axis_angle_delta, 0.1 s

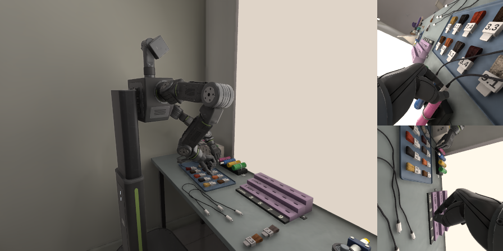R 176 -395 161, 22 -53 -82, 93 37 1, 0, tips 12 33 104, 15 42 105, 6 37 58, -8 34 51, -18 34 46. L 500 -86 54, 26 -6 -96, 27 96 1, 4, tips 15 -27 105, 13 -48 106, 5 -38 55, -8 -36 48, -18 -34 44. Base. Camera -413 -1046 574, 56 80 -19, 82 -58 -2

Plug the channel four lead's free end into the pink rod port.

right position: 0.1 0.0 0.0; thumb: 0.1 0.3 -0.1; index: 0.0 -0.3 -0.1; middle: 0.0 0.0 0.0; ring: 0.0 0.0 0.1; little: 0.0 0.0 0.0
left position: 0.2 0.0 0.1; rotation: -0.12 -0.99 0.04 12.0; gripper: 0.0; thumb: -0.1 -1.2 -0.4; index: 0.2 1.2 -0.4; middle: 0.0 0.0 -0.1; ring: 0.0 0.0 -0.1; little: 0.0 0.0 0.0
base: 0.0 0.0 0.0
